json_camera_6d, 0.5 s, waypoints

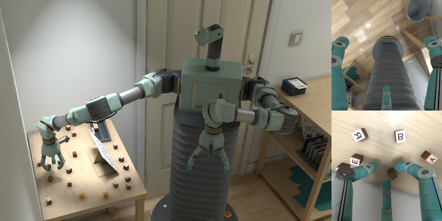R -538 265 1889, -3 82 57, 25 55 -79, 37, tips 0 -27 147, 23 13 146, -23 13 147. L 166 196 1513, -4 83 56, -93 18 -33, 142, tips 0 82 147, 71 -41 147, -71 -41 147. Base. Camera 1361, 4 -83 -56
{"right": {"position": [-0.538, 0.265, 1.889], "rotation": [0.969, -0.117, 0.218, 0.246, 0.554, -0.795], "gripper": 0.037, "thumb": [0.000, -0.027, 0.147], "index": [0.023, 0.013, 0.146], "middle": [-0.023, 0.013, 0.147]}, "left": {"position": [0.166, 0.196, 1.513], "rotation": [0.372, 0.534, -0.759, -0.927, 0.181, -0.327], "gripper": 0.142, "thumb": [0.000, 0.082, 0.147], "index": [0.071, -0.041, 0.147], "middle": [-0.071, -0.041, 0.147]}, "base": [0.000, 0.000, 0.000]}

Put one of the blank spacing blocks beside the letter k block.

{"right": {"position": [-0.544, 0.297, 1.864], "rotation": [0.943, -0.158, 0.293, 0.331, 0.537, -0.776], "gripper": 0.037, "thumb": [0.000, -0.027, 0.147], "index": [0.024, 0.014, 0.146], "middle": [-0.023, 0.013, 0.146]}, "left": {"position": [0.166, 0.196, 1.513], "rotation": [0.372, 0.535, -0.759, -0.927, 0.181, -0.328], "gripper": 0.142, "thumb": [0.000, 0.082, 0.147], "index": [0.071, -0.041, 0.147], "middle": [-0.071, -0.041, 0.147]}, "base": [0.000, 0.000, 0.000]}
